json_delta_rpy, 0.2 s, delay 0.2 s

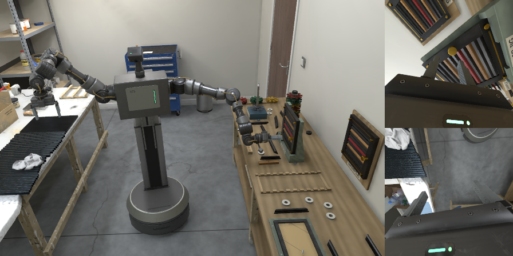R 378 -537 1279, 0 0 -100, 0 100 0, 110. L 470 844 969, 18 98 1, -74 14 -65, 44. Base. Camera 1985 33 2001, -86 13 -49, 18 98 -5

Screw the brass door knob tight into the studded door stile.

{"done": true}
